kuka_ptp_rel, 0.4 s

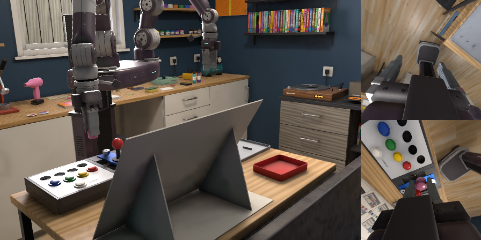R joints 63 19 44 86 2 31 60, 238 -524 973, 1 1 -100, -83 56 -1, 32. L joints 0 13 10 120 0 37 0, 379 190 1087, 0 0 -100, 0 -100 0, 94. Torso joints 795. Base. Camera 886 -1358 1263, -38 89 -25, 92 39 -3

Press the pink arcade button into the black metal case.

R: PTP_REL {A1 4.59, A2 10.64, A3 1.22, A4 -6.94, A5 0.14, A6 -4.93, A7 -4.74}
R: GRIP(0.0)
L: PTP_REL {A1 0.14, A2 -0.01, A3 0.02, A4 0.03, A5 0.06, A6 -0.05, A7 -0.18}
